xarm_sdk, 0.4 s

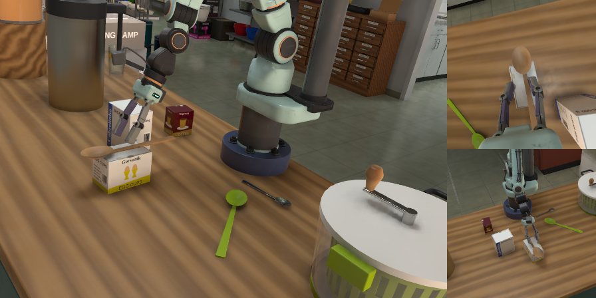R 337 -41 113, 50 5 -87, 10 -99 0, 31. Camera 736 658 464, -63 -66 -41, -76 64 14
arm.set_servo_cartesian([336.6, -41.0, 113.1, 179.9, -29.9, 6.1])
arm.set_gripper_position(282)

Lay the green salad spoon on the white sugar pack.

arm.set_servo_cartesian([362.3, 53.4, 137.7, 179.8, -27.0, 18.6])
